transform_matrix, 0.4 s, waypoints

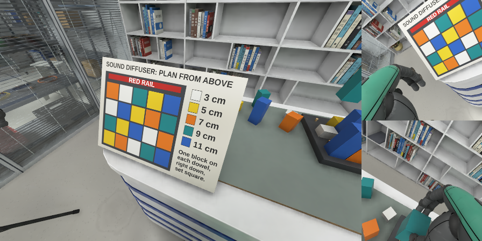R 595 -525 263, 8 18 -98, 94 -35 1, 35, tips 15 21 124, 24 71 125, 7 71 126, -10 43 56, -22 42 51. L 364 314 253, 0 -1 -100, -98 20 0, 62, tips 15 -8 124, 24 -86 125, 6 -86 125, -10 -40 66, -21 -39 60. Base. Head 0 22. Camera 242 0 391, 75 0 -66, 0 -100 0
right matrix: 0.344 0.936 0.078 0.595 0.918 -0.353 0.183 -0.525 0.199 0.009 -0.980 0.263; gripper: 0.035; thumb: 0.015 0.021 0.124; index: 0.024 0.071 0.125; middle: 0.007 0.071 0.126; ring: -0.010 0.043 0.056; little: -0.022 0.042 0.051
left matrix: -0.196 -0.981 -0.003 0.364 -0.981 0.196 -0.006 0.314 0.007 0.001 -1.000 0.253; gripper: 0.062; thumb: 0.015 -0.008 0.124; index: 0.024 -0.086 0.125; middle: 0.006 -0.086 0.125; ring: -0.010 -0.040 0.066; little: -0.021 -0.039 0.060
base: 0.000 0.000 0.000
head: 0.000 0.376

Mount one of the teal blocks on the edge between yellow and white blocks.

right matrix: 0.352 0.933 0.078 0.538 0.916 -0.361 0.176 -0.612 0.192 0.010 -0.981 0.252; gripper: 0.020; thumb: 0.016 0.034 0.122; index: 0.023 0.064 0.125; middle: 0.006 0.065 0.124; ring: -0.010 0.043 0.055; little: -0.021 0.042 0.051
left matrix: -0.195 -0.981 -0.003 0.364 -0.981 0.195 -0.006 0.313 0.007 0.002 -1.000 0.253; index: 0.023 -0.086 0.125; little: -0.021 -0.039 0.059
